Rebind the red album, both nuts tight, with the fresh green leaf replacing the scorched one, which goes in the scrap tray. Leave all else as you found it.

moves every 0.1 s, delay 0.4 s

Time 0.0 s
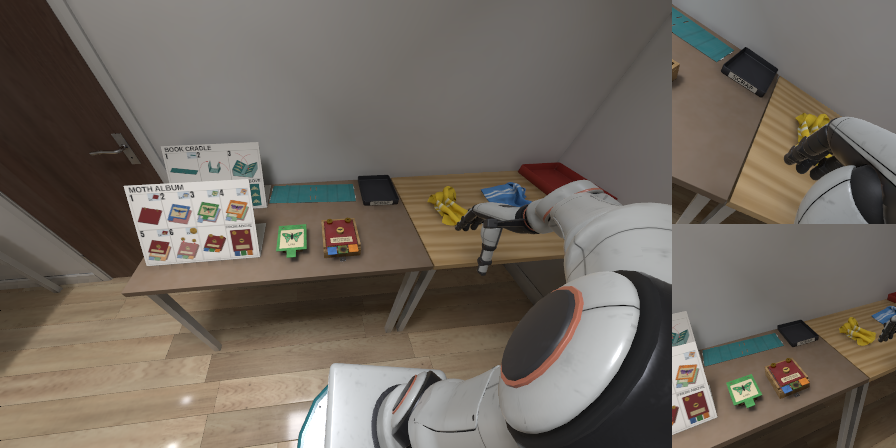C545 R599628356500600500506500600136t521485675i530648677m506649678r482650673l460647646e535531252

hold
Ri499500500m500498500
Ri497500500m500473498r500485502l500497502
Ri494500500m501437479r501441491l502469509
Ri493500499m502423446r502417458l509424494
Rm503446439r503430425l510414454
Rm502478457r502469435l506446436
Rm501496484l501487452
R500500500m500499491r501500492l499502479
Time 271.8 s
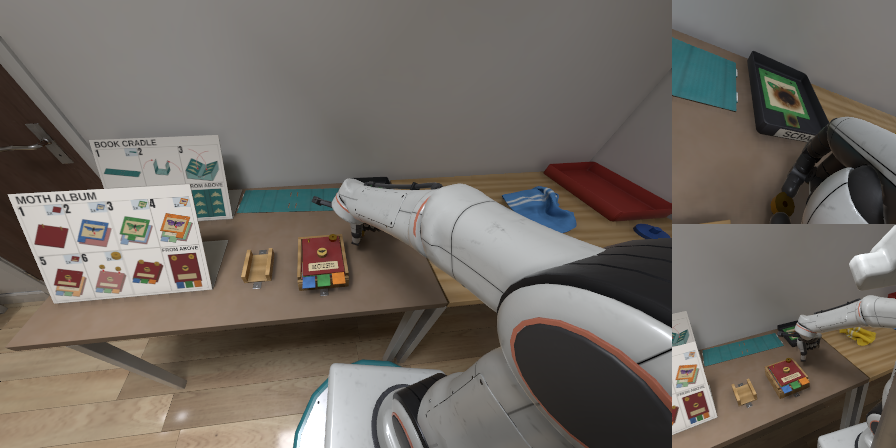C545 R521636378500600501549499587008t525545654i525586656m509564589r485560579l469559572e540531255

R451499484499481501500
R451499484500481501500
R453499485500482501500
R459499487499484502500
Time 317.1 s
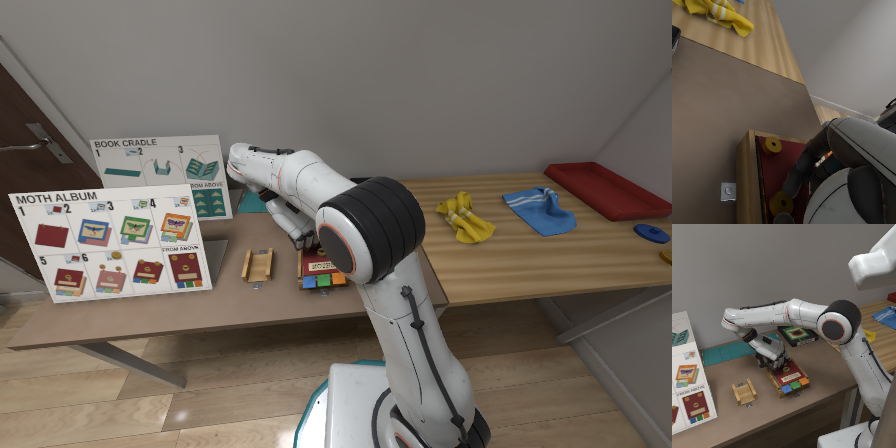C545 R477634364500600500590500456007t521547654i525586656m509564589r486561580l469559572e509546295

R501486500t501498499i500502499
R501479499t501501499i500499499
R502477497t501497500i499503500m500499505r500498503l500499502
R504478493500499500500t502491501i499509501m500498510r500499505l501497508
R508480485500493500500t501486504i498515504m500497511r500496507l501499506
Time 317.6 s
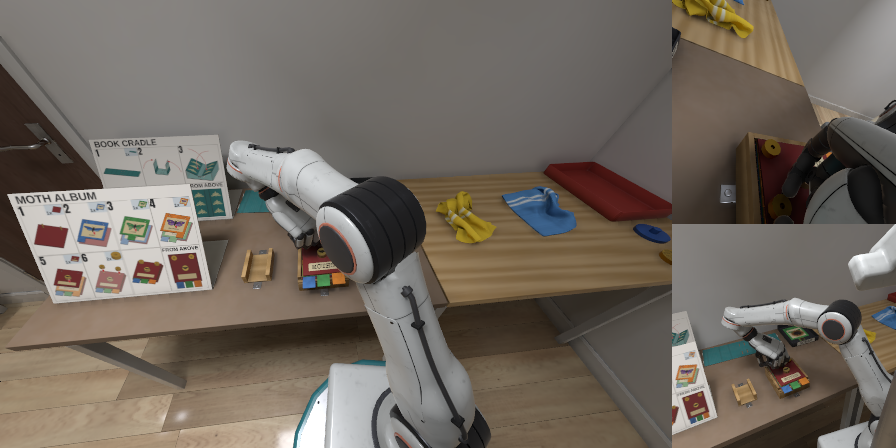C545 R477631364500600500590500456010t520545654i525588656m509564589r486561580l469559572e509545295

R512481476500487500500t497484512i497517514m500500508r500498508l501499503
R514482471500484499500t498486518i497517521m500500506r500500505l501498504
R515483469500484499500t503486517i499513516r500500506l501498506
R516484469500484499500t503492509i500507507m500500503r500500503
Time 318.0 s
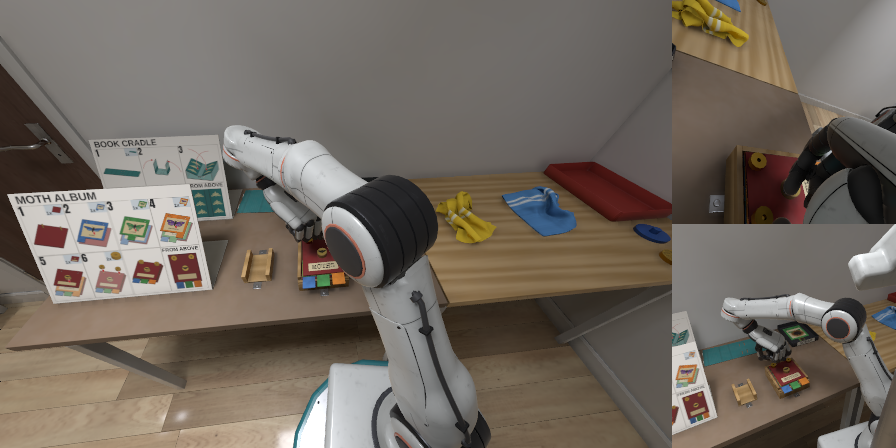C545 R479622361499600500592501460021t522536655i524597657m509562599r486559585l469557578e512542290

R516484469499484499500t501496503r500500503
R514486472499486499500t501499501r500500501
R513488476499488499500t501497501
R509492483499492499500t499498500
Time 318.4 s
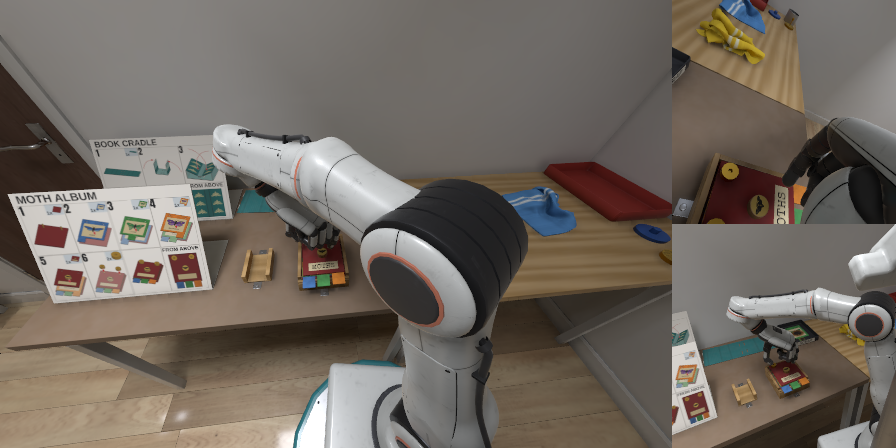C545 R485614348499600501599501484050t523518675i521616678m509562605r486557592l470555584e523534274

R505495490500495499500t498499500
R503498495
hold
hold
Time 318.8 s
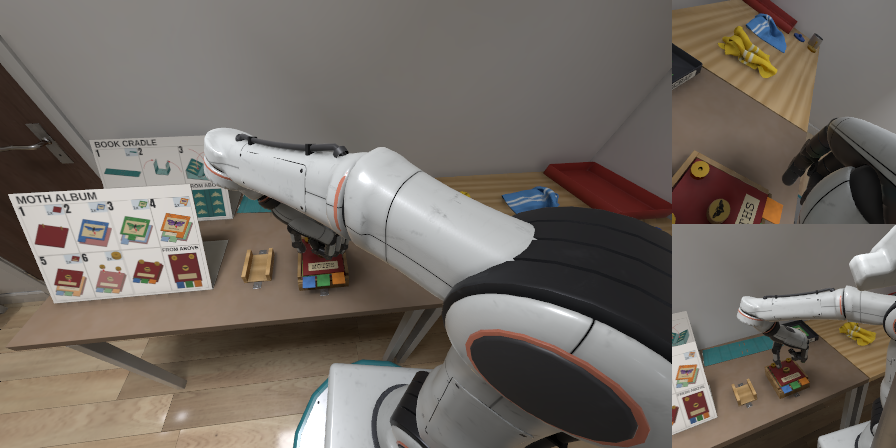C545 R490609338499600500600501502052t523516677i521617678m509562605r486557593l470555584e533531263

hold
hold
hold
hold
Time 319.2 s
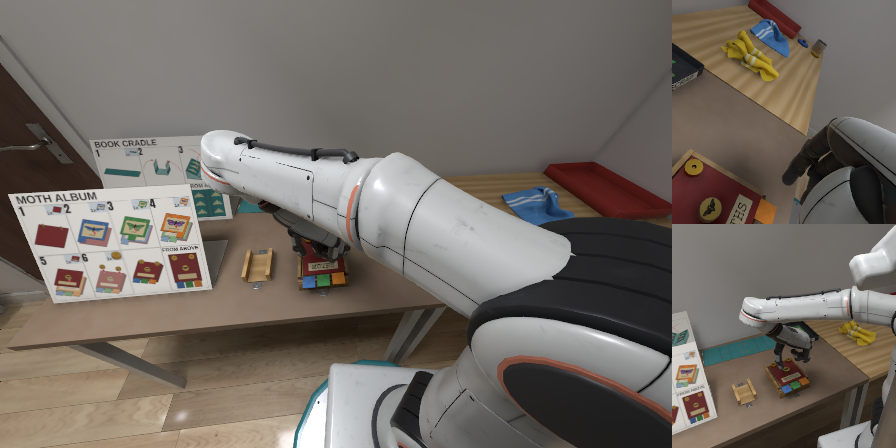C545 R491609337500600500600500504052t522516677i521617678m509562605r486557593l470555584e534531262

hold
hold
hold
hold
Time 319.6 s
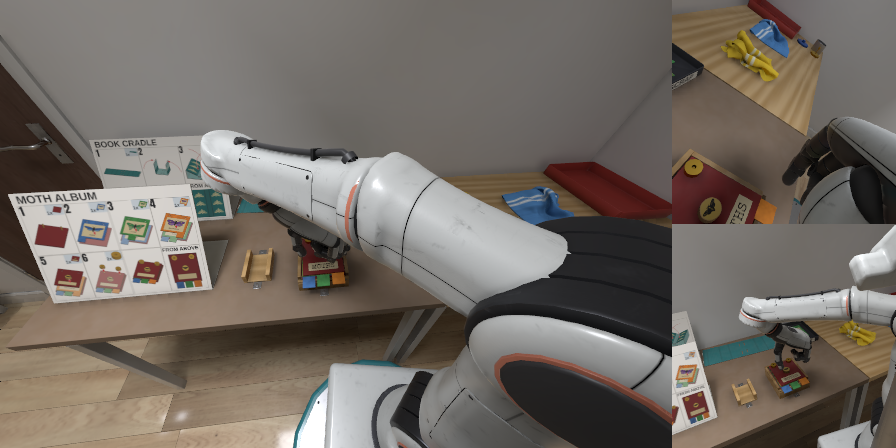C545 R491609337500600500600500504052t522516677i521617678m509562605r486557593l470555584e534531262

hold
hold
hold
hold
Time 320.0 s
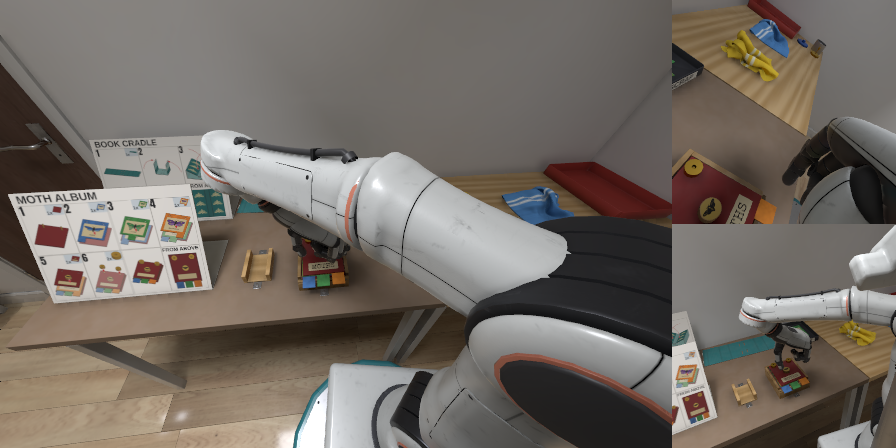C545 R491609337500600500600500504052t522516677i521617678m509562605r486557593l470555584e534531262

done
